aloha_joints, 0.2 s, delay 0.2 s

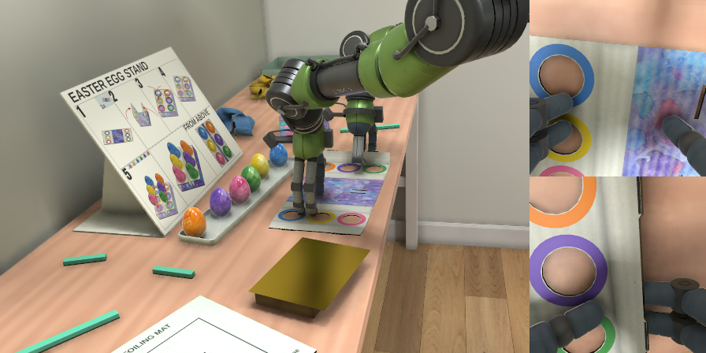R joints 20 -8 85 26 -87 66, 368 -306 6, 0 -20 -98, -1 -98 20, 22, tips 0 -18 128, 12 21 131, -12 21 131. L joints -35 9 66 39 -56 107, 423 -85 18, 1 1 -100, 0 -100 -1, 70, tips 0 44 145, 12 -43 147, -12 -43 147. Torso joints 771. Base. Camera 141 859 462, 34 -86 -37, -94 -33 -9
[-0.603, 0.155, 1.148, 0.682, -0.982, 1.873, 0.55, 0.000, 0.044, 0.145, 0.012, -0.043, 0.147, -0.012, -0.043, 0.147, 0.357, -0.142, 1.475, 0.459, -1.521, 1.151, 0.18, 0.000, -0.018, 0.128, 0.012, 0.021, 0.131, -0.012, 0.021, 0.131, 0.771, 0.000, 0.000, 0.000]

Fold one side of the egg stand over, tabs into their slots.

[-0.599, 0.156, 1.125, 0.702, -0.968, 1.845, 0.57, 0.000, 0.046, 0.145, 0.012, -0.043, 0.147, -0.012, -0.043, 0.147, 0.278, -0.166, 1.508, 0.436, -1.482, 1.226, 0.22, 0.000, -0.026, 0.131, 0.012, 0.019, 0.129, -0.012, 0.019, 0.129, 0.771, 0.000, 0.000, 0.000]
